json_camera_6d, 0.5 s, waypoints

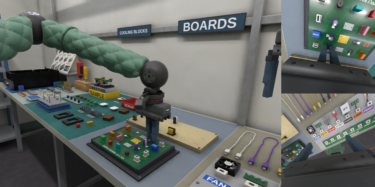R 295 8 318, -2 97 23, 49 21 -85, 110. L 39 144 600, -2 97 23, -72 -17 67, 12. Camera 308, 1 -97 -23
{"right": {"position": [0.295, 0.008, 0.318], "rotation": [0.873, -0.098, 0.477, 0.487, 0.207, -0.849], "gripper": 0.110}, "left": {"position": [0.039, 0.144, 0.600], "rotation": [-0.694, 0.154, -0.703, -0.720, -0.170, 0.673], "gripper": 0.012}}

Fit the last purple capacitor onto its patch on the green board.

{"right": {"position": [0.295, 0.008, 0.317], "rotation": [0.873, -0.098, 0.477, 0.487, 0.208, -0.849], "gripper": 0.110}, "left": {"position": [0.038, 0.148, 0.600], "rotation": [-0.693, 0.153, -0.704, -0.721, -0.171, 0.672], "gripper": 0.027}}
